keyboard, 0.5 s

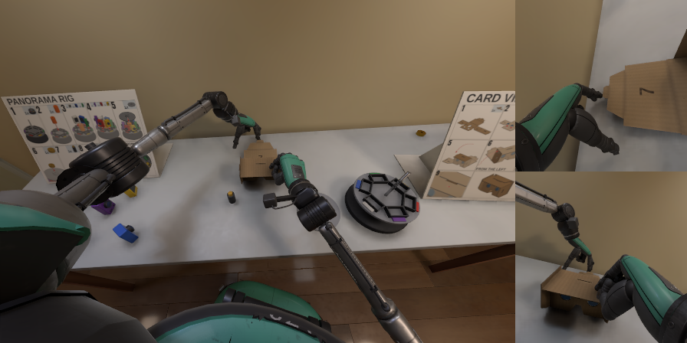R 32 418 355, -41 71 57, 13 -58 81, 0, tips 21 44 80, 17 49 125, 6 43 75, -10 40 66, -22 39 60. L -61 475 549, -7 100 -5, -84 -8 -54, 96, tips 15 10 124, 24 -101 126, 6 -103 125, -10 -40 66, -22 -39 59. Base. Camera 508, -3 78 63, 100 4 0

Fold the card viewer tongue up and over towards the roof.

L> d1 r9 s16 i2 e1 j1
